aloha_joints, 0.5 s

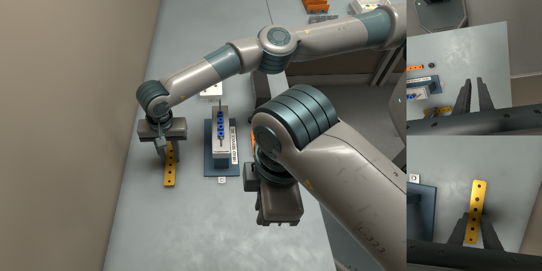R joints 92 -10 -104 23 -76 86 -59, 793 20 20, 0 0 -100, 100 3 0, 32. L joints 122 48 -102 102 113 -97 54, 564 287 239, 0 -1 -100, 0 100 -1, 16. Torso joints 551. Base. Camera 647 477 729, 5 -61 -79, -100 -1 -5
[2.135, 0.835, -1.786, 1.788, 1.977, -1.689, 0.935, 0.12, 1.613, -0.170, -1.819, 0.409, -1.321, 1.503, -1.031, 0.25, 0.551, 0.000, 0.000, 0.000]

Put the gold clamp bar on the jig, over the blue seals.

[2.135, 0.836, -1.786, 1.789, 1.977, -1.689, 0.935, 0.12, 1.815, 0.022, -1.758, 0.819, -1.266, 1.603, -0.809, 0.17, 0.551, 0.000, 0.000, 0.000]
